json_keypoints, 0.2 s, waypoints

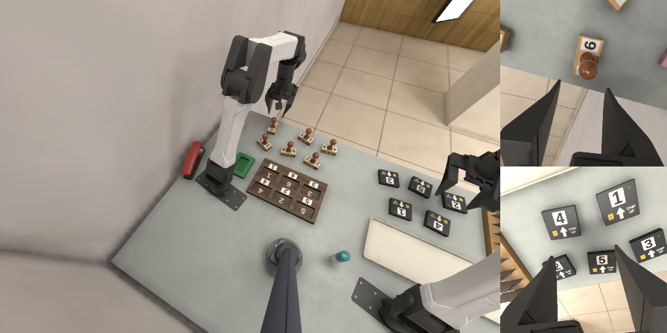R 398 -298 922, -3 -3 -100, -8 100 -3, 75. L 426 309 878, 0 2 -100, -29 96 2, 56. Camera -106 41 1430, 41 31 -86, 60 -80 0
{"right": {"points": [401.8, -294.3, 1042.3, 401.7, -345.1, 923.6, 394.4, -250.4, 921.1]}, "left": {"points": [425.9, 307.2, 998.1, 415.0, 345.7, 878.8, 436.7, 272.9, 877.5]}}

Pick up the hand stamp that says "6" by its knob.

{"left": {"points": [440.7, 314.5, 973.5, 418.3, 348.2, 854.3, 439.4, 275.2, 853.9]}}
